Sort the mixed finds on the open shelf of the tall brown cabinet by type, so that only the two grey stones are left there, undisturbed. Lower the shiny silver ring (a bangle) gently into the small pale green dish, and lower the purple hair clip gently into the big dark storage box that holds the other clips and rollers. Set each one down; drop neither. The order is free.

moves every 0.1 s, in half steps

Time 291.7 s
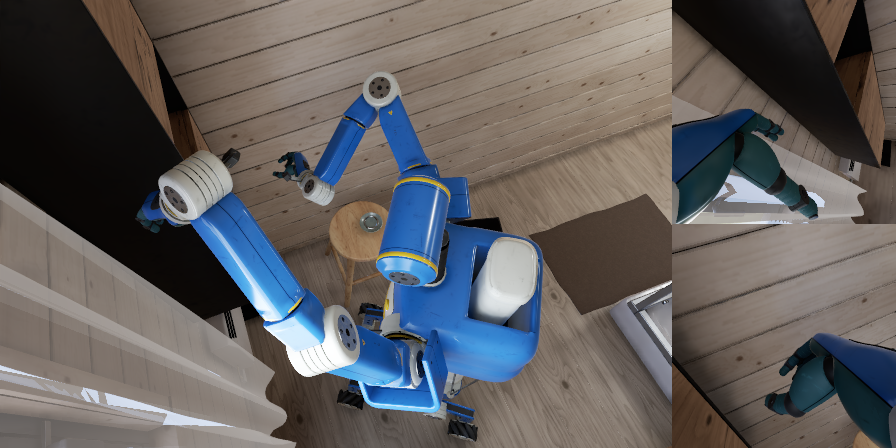C561 R427781456417551524526498596020t515522624i515571625m506544574e512724471 L416666341500600500596500474096t515512623i521394624m504394625e477679292

R455396478502478501500e527464491
R455394478500480500500
R455394478500480500500
R457396479500482500500
R458394480500482500500
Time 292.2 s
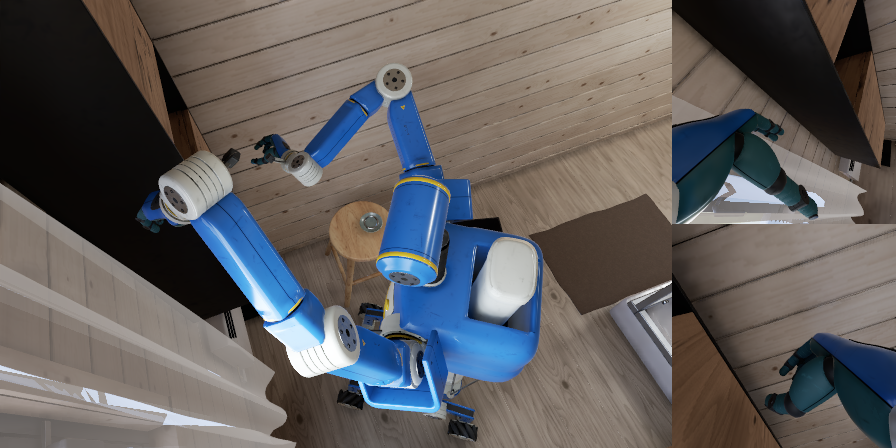C561 R416759452414551511511497599020t515522625i515571625m506544574e517717470 L416666340500600500597500474096t515512623i521394624m504394625e477679292

R458394480501482498500e504470484
R457392477499482497500
R457392477499484497500
R460394476499484497500
R461396479499486497500
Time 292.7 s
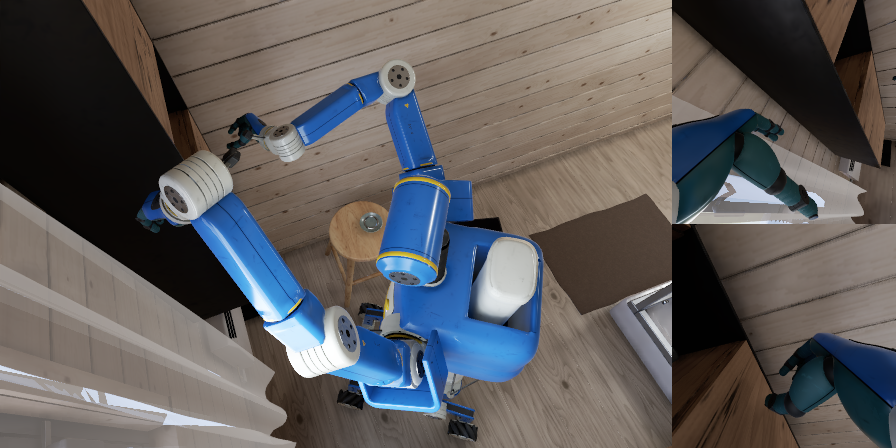C561 R404731446415553497495498600020t515522625i515571625m506544574e516710465 L416666340500600500596500474096t515512623i521394624m504394625e477679292

R463400479497486497500e481472471
R470416482497488497500
R478434485498490499500
R488462491
hold
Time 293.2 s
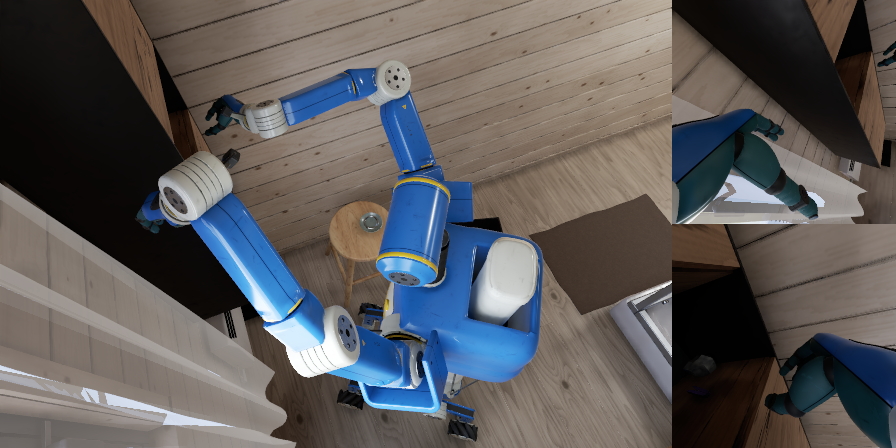C561 R397713442417555488486501599020t515522625i515571625m506544574e513705460 L416666340500600500596500474096t515512623i521394624m504394625e477679292

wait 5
R503498497
hold
R503498497
hold
hold
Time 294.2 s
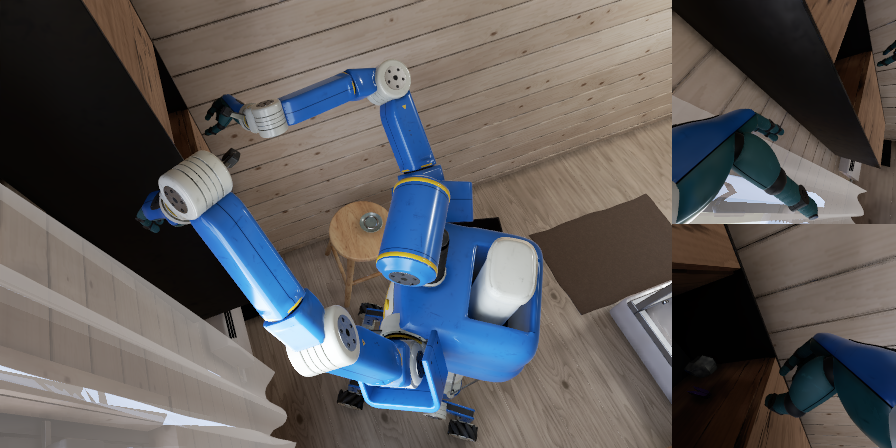C561 R397713442417554488486500599020t515522624i515571625m506544574e513705460 L416666340500600500596500474096t515512623i521394624m504394625e477679292

R481498493
R457500488501500498500
R428504481
R412506479
R402506476
